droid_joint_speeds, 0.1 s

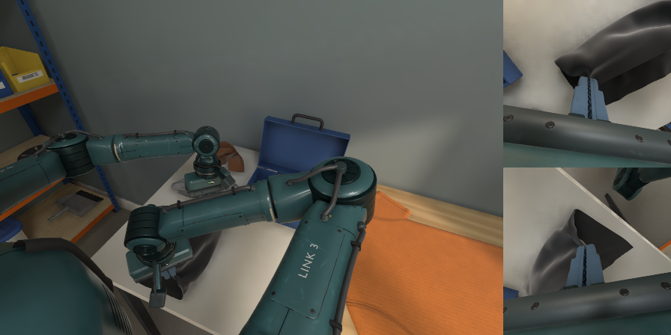R joints 99 13 -107 130 77 -71 -109, 274 9 67, 14 11 -98, -75 66 -4, 2. L joints 78 13 -81 77 90 -96 -66, 463 11 67, -21 -7 -98, -76 64 12, 2. Torso joints 362. Base. Camera 78 -235 605, 73 24 -64, 35 -93 5

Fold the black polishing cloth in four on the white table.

[0.01, -0.21, -0.05, -0.22, 0.13, 0.08, -0.67, 0.97, 0.01, 0.11, -0.11, 0.13, -0.07, 0.08, -0.10, 0.97, 0.010, 0.000, 0.000, 0.00]
